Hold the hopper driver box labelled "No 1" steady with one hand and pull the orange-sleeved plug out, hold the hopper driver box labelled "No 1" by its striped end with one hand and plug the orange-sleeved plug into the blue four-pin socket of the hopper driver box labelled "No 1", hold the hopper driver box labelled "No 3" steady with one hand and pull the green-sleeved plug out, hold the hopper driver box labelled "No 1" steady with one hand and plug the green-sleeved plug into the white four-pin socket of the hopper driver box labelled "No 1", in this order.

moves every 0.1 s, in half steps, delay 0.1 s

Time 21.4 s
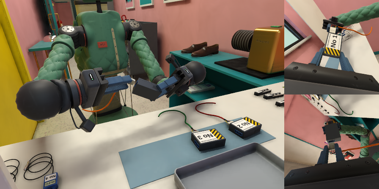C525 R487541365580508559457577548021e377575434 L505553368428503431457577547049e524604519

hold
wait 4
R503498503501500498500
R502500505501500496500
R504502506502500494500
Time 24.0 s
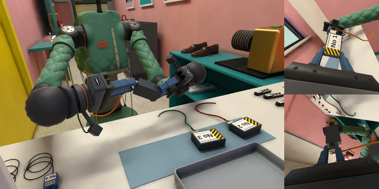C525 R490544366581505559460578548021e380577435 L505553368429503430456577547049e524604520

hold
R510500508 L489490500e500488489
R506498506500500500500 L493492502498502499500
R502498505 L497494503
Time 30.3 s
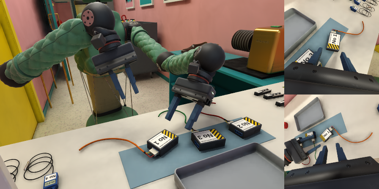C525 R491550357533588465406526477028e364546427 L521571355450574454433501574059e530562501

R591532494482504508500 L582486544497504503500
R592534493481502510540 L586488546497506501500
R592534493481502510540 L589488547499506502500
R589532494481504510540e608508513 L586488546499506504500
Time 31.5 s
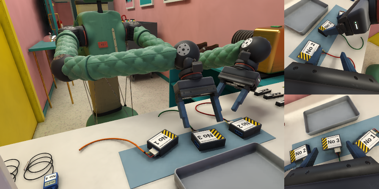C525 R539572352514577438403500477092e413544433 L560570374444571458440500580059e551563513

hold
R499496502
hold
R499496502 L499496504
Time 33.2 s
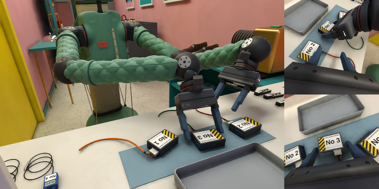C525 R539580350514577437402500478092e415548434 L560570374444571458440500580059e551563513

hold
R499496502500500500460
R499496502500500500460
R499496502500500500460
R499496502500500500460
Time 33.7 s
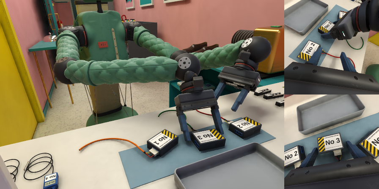C525 R539581349514577437402500478088e415548434 L560570374444571458440500580059e551563513

R499496502500500500490
R499496502500500500490
R499496504500500500490
hold
hold
R499496502
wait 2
R498492506498496499500
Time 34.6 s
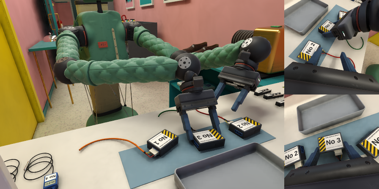C525 R539580349514577438402500478075e415548434 L560570374444571458440500580059e551563513

R495488509498490499500e501516503
R492490516500482500500
R492492523500474500500
R489494526500470500500
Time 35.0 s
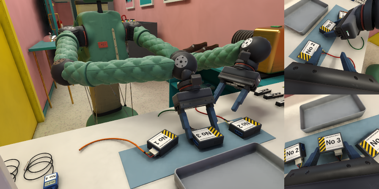C525 R539579351519577438404500471075e411549433 L560570374444571458440500580059e551563513

R488496528500468500500
R489498526500468500500
R491500524500470500500
R493502519500478500500
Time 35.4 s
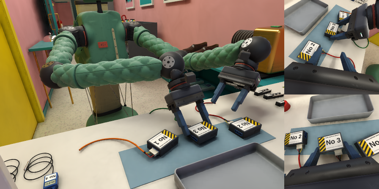C525 R536579356532576444414499450075e400551430 L560570374444571458440500580059e551563513

R496504511500488500510
hold
L501496504
R501496504
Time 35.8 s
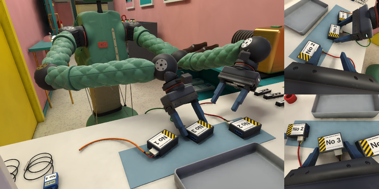C525 R535580359538576448420499440085e396553430 L560570374444571458440500580059e551563513

R499496504
R495488507
R494480511502500501460 L499498504
R490470516502500501460 L496496501
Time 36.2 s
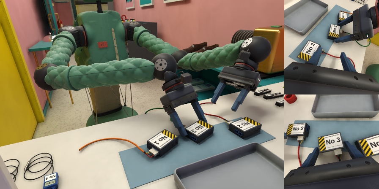C525 R535580359538576448420499440085e395552430 L560570374444571458440500580059e551563513

R486468516503500503460 L494496500
R485474514510500508460 L482498491
R486486510519500513490 L471504481
R485496507526500518490 L456506469
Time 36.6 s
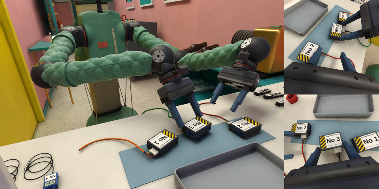C525 R532575362536580451420500440074e394549429 L559570373444571458440500580059e550563513

R482498504529500521490e556488509 L447508464e457460466
R482498504528500523500 L446508466
R483500507526500522500 L460504475
R487498506520500516500 L475498487
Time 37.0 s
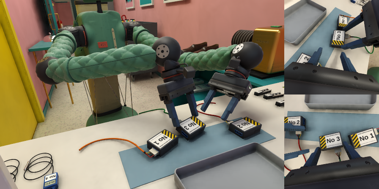C525 R529575363523592469420500440074e401545430 L548573365444571458440500580059e544559507

R492500506513500511500 L489498496
R497498503506500506500
hold
hold
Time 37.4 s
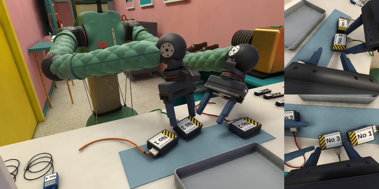C525 R527575363516596479420500440074e406542430 L545573362444571458440500580059e541557506

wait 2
R499498504
hold
L498496506
R499498502
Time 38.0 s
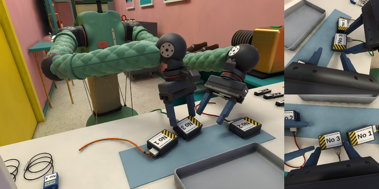C525 R527575363516596479420500440074e405542430 L545573362444571458440500580059e541558506

hold
R499498504
R492498504 L494496506
R485498507 L484496509
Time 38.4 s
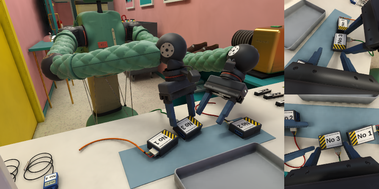C525 R527575363516596479420500440074e405542430 L545573362444571458440500580059e541558506

R474498512501500503500 L474496512498500499500
R467498514 L469494515
R472498513 L474496514
R481498510 L482496508
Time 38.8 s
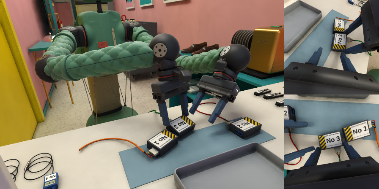C525 R521575365516597479420500440074e400543429 L539573364444571457440501580059e541564508

L492496506499502502500
hold
hold
L501496504
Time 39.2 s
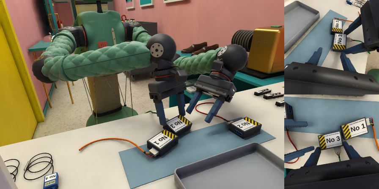C525 R520575366515597479420500440074e397544429 L537573365443571458440500580059e541566508

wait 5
R494496506 L494496506
R487496508 L487496508500498500500
R474496512 L474496512
R467496514 L467494514
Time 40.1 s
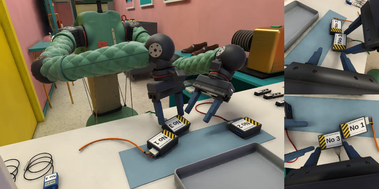C525 R518575366515597479420499440074e395544429 L536574365444571457440500580059e541568509

R472496513 L472496513
R483496511 L481496510
R494496506 L494496506
hold
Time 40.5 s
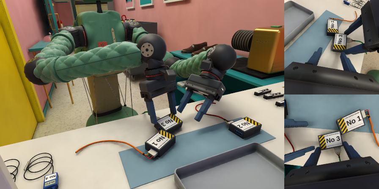C525 R513575369515597479420500440074e389545428 L530573367444571457440500580059e540572510

hold
hold
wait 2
R501494503500502500500
hold
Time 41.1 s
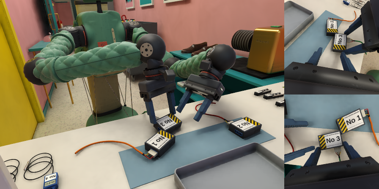C525 R512575369515597480420500440074e389545428 L530573367444571457440500580059e540573510

L499496504
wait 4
L501496503
hold
hold
R494496506 L494496506
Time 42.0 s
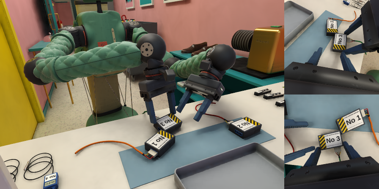C525 R512575369515597480420500441074e389545428 L530573367444571457440500580059e540573510

R486496510 L487496508
R476496513498498499500 L476496513
R469496515 L469496516
R473496511 L474498514
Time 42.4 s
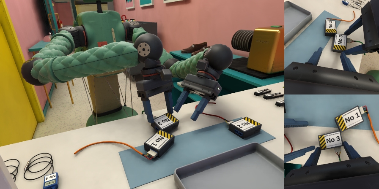C525 R510575370515597479420500440074e385545427 L527573368444571457440500580059e540575511

R484494509 L484496509
R494496506 L492498506
hold
hold
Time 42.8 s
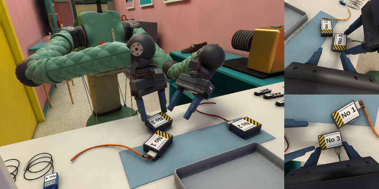C525 R505575372515597479420500440074e381546427 L523573370444571457440500580059e539578512

L501496504
hold
hold
L501496503
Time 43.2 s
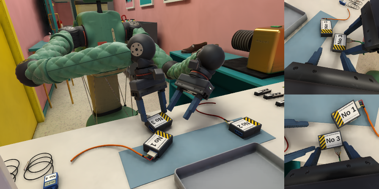C525 R505575372515597479420500440074e381546427 L523573370444571457440500580059e539578512

R499496502
hold
hold
hold
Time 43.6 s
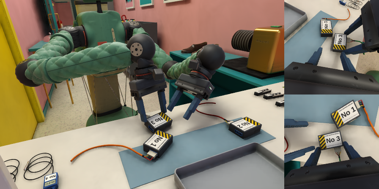C525 R505575372515597479420500440074e380546427 L523573370444571457440500580059e539578512

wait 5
R496494505501500498500 L494496506
R487494508e499518502 L487496508e496494494
R474496512 L474496512502502501500
R469498516 L469494516
R472496513 L471496515
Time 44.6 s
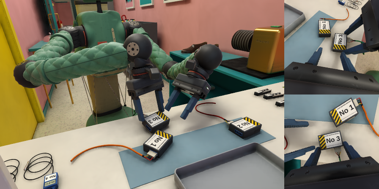C525 R502575373516597479420500440074e377548427 L520573371443571458440500580059e539579512

R484494509 L484496509
R494496506 L494496506
hold
hold
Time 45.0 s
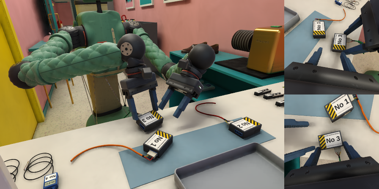C525 R498575375516597479420500440074e373548427 L516573373443571458440499580059e539582513

hold
L499496502
hold
hold
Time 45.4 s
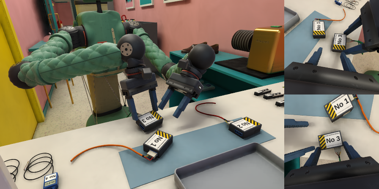C525 R498575375516597479420500440074e373548427 L516573373443571458440499580059e538582513

hold
hold
hold
hold
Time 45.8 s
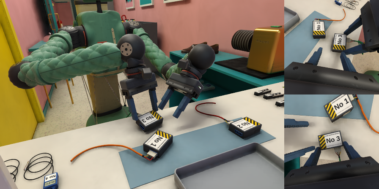C525 R498575375516597479420500440074e373548427 L516573373443571458440499580059e538582513

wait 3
R494494506 L494496506
R487494508 L486496510
R476496513 L476496513498498499500
R469496516 L469496515
R472496513 L474496514
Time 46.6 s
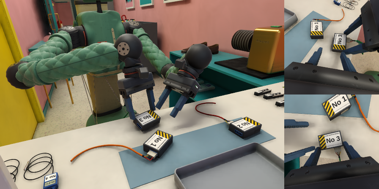C525 R495575376516597479420500440074e369548427 L513573374444571458440500580059e538584514

R482496508 L483496511
L493498508
R499496504
hold
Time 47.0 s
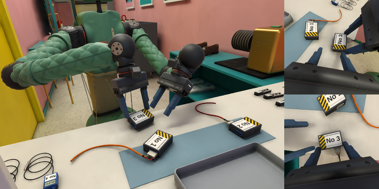C525 R491575378516597479420500440074e365549427 L509573376444571457440500580059e537587515

hold
hold
hold
L499496502
